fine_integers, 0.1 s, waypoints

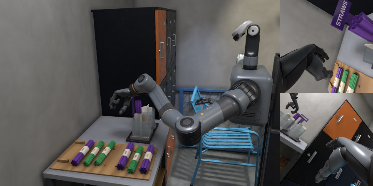R 292 -271 62, 78 1 -62, 62 0 78, 96, tips 17 -13 122, 29 106 123, 6 107 125, -18 107 121. L 676 215 211, 38 34 -86, -88 41 -23, 41, tips 17 -18 124, 26 -75 125, 6 -76 124, -13 -40 66. Base. Camera 136 1256 663, 35 -89 -30, -93 -36 -4
29183,-27118,6187,16784,16932,8274,9600,1686,-1273,12193,2906,10597,12349,560,10701,12461,-1797,10680,12108,67632,21499,21088,-14718,21624,940,4115,1724,-1785,12354,2612,-7537,12486,560,-7564,12450,-1312,-4030,6630,0,0,0

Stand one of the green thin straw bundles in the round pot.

29215,-27141,6169,16783,16931,8274,9600,1682,-1266,12195,2905,10593,12351,560,10697,12462,-1797,10676,12109,69017,23693,17322,-17454,21681,529,4135,1732,-1759,12354,2581,-7508,12484,560,-7542,12445,-1320,-4030,6641,2,0,3
